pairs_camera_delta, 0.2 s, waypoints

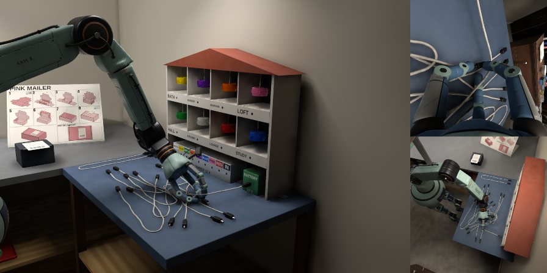R -17 177 1076, 63 73 -26, -23 -15 -96, 20, tips 0 -18 146, 15 9 146, -15 9 146. Base. Camera 454, 1 -97 -24

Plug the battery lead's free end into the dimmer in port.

position x=+0 y=-2 z=+0 rotation rx=-0.1 ry=+9.2 rz=+2.3 grip=+2 thumb thumb_x=+0 thumb_y=+0 thumb_z=+0 index index_x=+1 index_y=+1 index_z=+0 middle middle_x=-1 middle_y=+0 middle_z=+0 | base forward=+0 left=+0 turn_left=+0.0
